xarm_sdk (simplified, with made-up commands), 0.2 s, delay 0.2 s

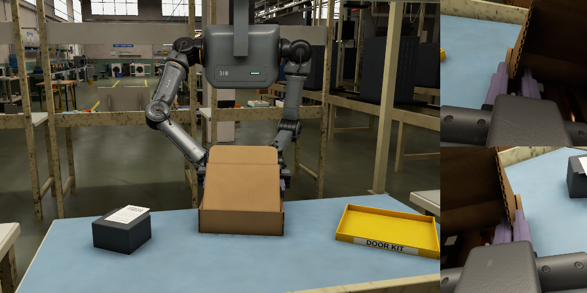R 613 -80 97, 99 -2 -16, -3 -100 -3, 6. L 612 140 96, 99 2 -15, 3 -100 3, 19. Base. Camera 1764 65 513, -97 -9 -23, -9 100 0
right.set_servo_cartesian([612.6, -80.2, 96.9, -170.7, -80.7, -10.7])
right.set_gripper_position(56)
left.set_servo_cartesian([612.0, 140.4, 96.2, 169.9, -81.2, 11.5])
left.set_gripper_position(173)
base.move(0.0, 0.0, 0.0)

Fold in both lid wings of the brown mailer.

right.set_servo_cartesian([611.7, -79.7, 95.6, -171.2, -80.6, -10.0])
right.set_gripper_position(42)
left.set_servo_cartesian([604.2, 140.3, 97.2, 170.5, -81.1, 10.9])
base.move(0.1, -0.1, 0.0)
